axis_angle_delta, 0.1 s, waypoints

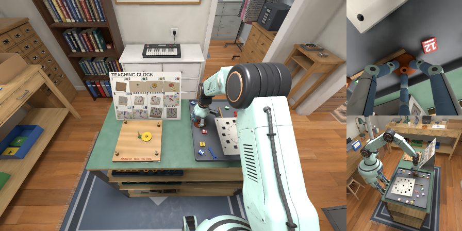R 562 46 29, 0 0 -100, -53 85 0, 27, tips 0 -21 147, 19 11 147, -19 11 147. Base. Head 0 50. Camera 47 210 702, 64 0 -77, 0 -100 0

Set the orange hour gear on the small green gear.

position: 0.0 0.0 0.0; rotation: 0.83 -0.55 0.09 0.2; gripper: 1.7; thumb: 0.0 0.6 0.0; index: -0.4 -0.2 0.0; middle: 0.4 -0.2 0.0
base: 0.0 0.0 0.0
head: 0.9 0.2
